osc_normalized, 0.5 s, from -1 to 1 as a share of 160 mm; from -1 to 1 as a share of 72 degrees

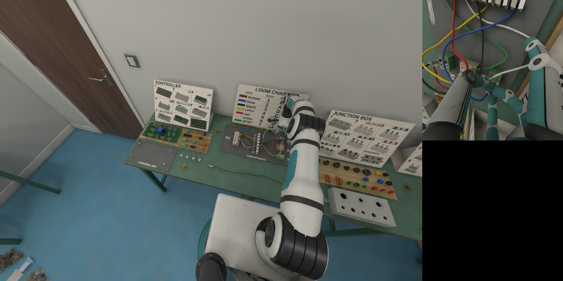R 717 -99 916, -25 -11 -96, 74 -66 -12, 1, tips 0 -7 133, 89 -29 145, 5 4 131, -7 9 134, -89 -29 145. Base. Camera 13 204 1760, 53 14 -83, 25 -97 0

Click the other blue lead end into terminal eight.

[-0.001, -0.035, -0.054, 0.000, 0.000, 0.000, 1.00, 0.000, 0.000, 0.000, 0.000, 0.000, 0.000, 0.000, 0.000, 0.000, 0.000, 0.000, 0.000, 0.000, 0.000, 0.000, 0.000, 0.000, 0.000]
